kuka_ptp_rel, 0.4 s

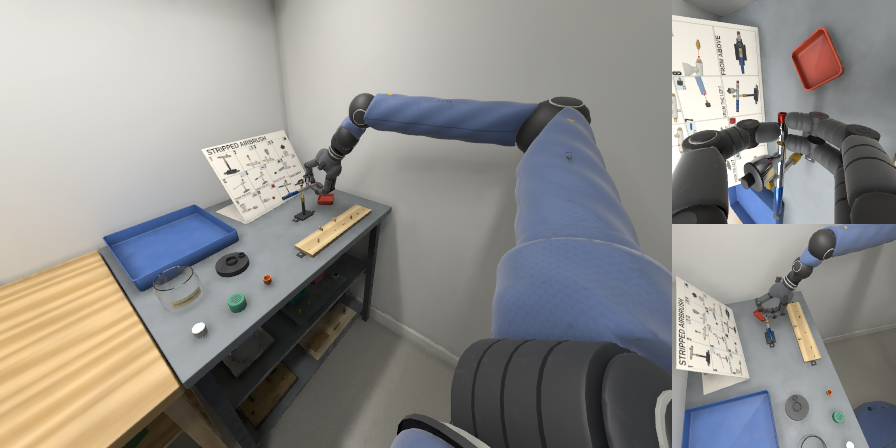R joints 127 65 -120 104 -55 2 -68, 877 -457 111, 58 18 -79, -75 -24 -61, 4, tips 0 -15 158, 15 10 159, -15 12 160. Torso joints 450. Base. Camera 128 -58 466, 70 -47 -54, -56 -83 0

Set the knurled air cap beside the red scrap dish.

PTP_REL {A1 -2.99, A2 7.52, A3 0.29, A4 5.96, A5 14.55, A6 -8.21, A7 -4.60}
GRIP(0.0)
SET_thumb({thumb_x 0.0, thumb_y -1.3, thumb_z 0.9})
SET_index({index_x 0.0, index_y 1.1, index_z 0.6})
SET_middle({middle_x 0.0, middle_y 2.2, middle_z 2.2})
SET_base({forward 0.1, left 0.0, turn_left 0.05})
